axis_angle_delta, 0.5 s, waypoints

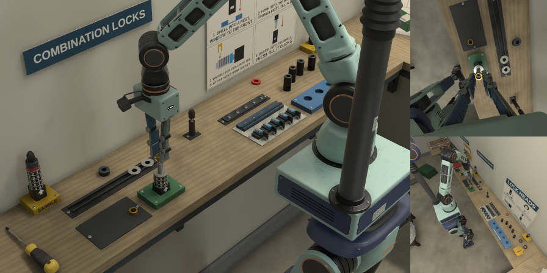R 374 270 140, 0 -1 -100, 100 1 0, 20. Base. Camera -614 1102 1154, 56 -57 -60, -71 -71 0

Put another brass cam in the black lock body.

position: 0.0 0.1 -2.5; rotation: 0.63 -0.51 -0.59 0.1; gripper: 1.7
